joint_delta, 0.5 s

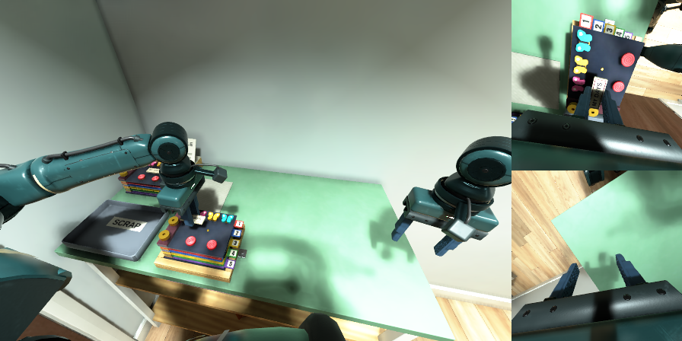R joints 100 55 -102 110 94 -84 64, 434 -240 939, 1 0 -100, 16 99 0, 68. L joints 65 65 -64 125 84 -99 151, 365 265 924, -1 0 -100, -100 -7 1, 21. Torso joints 367. Base. Camera 112 25 1308, 76 22 -61, 28 -96 0

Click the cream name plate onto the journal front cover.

L497484496502496499527489 B500500500
